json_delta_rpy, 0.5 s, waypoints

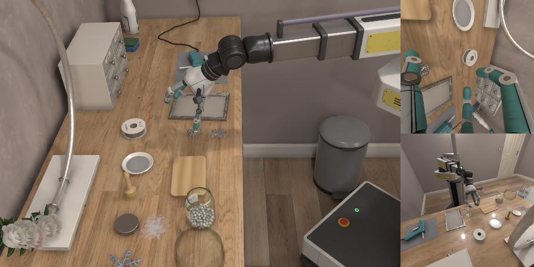R 531 635 147, 55 45 -71, 75 10 65, 87, tips 0 -98 139, 25 14 146, -25 14 146. Camera -367 1261 939, 60 -47 -65, -66 -75 -6

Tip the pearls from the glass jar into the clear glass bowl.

{"arm": {"position": {"x": -160.9, "y": 60.9, "z": 52.2}, "rotation": {"roll": 31.4, "pitch": 14.1, "yaw": -4.1}, "thumb": {"thumb_x": 0.0, "thumb_y": 0.1, "thumb_z": 0.1}, "index": {"index_x": 0.1, "index_y": 0.0, "index_z": -0.1}, "middle": {"middle_x": -0.1, "middle_y": 0.0, "middle_z": -0.1}}}
